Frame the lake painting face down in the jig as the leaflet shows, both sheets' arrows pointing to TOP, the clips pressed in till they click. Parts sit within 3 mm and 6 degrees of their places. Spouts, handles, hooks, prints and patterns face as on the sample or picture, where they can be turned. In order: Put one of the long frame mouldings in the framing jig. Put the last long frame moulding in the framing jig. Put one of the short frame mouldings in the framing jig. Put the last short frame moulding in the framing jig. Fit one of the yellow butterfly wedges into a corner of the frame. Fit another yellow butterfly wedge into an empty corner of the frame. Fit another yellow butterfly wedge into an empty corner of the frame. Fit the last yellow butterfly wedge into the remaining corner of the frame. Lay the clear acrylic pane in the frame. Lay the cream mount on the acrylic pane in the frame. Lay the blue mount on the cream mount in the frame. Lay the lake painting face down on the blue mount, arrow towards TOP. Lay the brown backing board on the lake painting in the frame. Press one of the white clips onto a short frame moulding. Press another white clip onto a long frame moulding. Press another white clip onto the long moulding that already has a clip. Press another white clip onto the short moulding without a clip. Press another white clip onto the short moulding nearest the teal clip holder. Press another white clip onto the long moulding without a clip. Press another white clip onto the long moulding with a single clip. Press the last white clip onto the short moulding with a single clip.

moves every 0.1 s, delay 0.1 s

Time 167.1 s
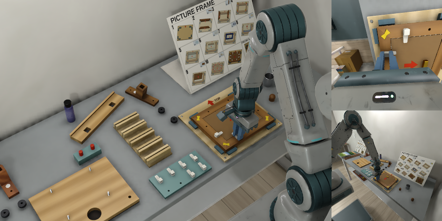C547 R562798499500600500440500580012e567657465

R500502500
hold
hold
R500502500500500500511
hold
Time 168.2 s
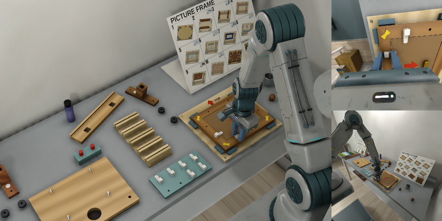C547 R562798499500600500440500580023e567657465

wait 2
R497490498
R493482493
R480481481
R467489468
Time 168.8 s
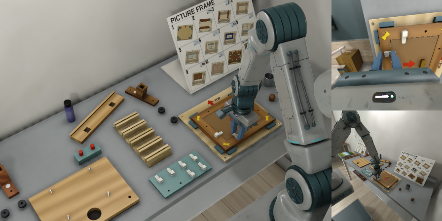C547 R559793495500600500440500580023e565653459

R458495462
R456498460
R457501460
R456504460
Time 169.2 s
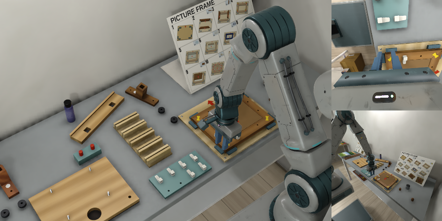C547 R542791480500600500440500580023e554651448

R457508461
R460512463
R469513471
R478511480
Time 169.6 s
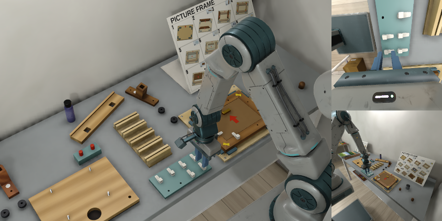C547 R526796465501600500440500580023e542653441

R489506490
R496503496
hold
hold
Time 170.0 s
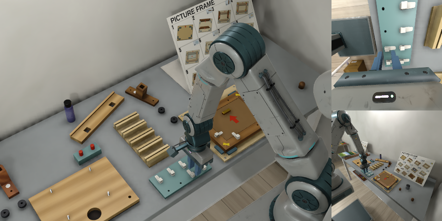C547 R523797463500600500440500580023e539655440

hold
R497505499
R495510498
R495513498
R498512499
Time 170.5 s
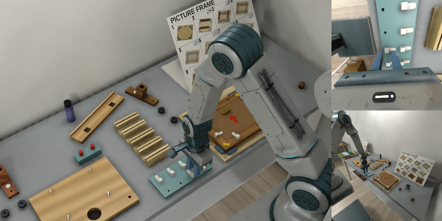C547 R522800462500600500440500580023e537657441

R500508500
R500504500
hold
hold
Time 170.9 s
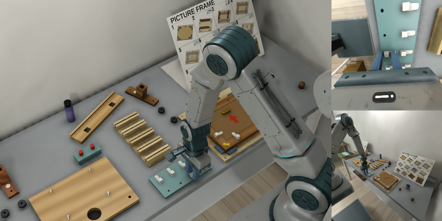C547 R521803462500600500440500580023e536659443

hold
R500500500500500500478
hold
hold
hold
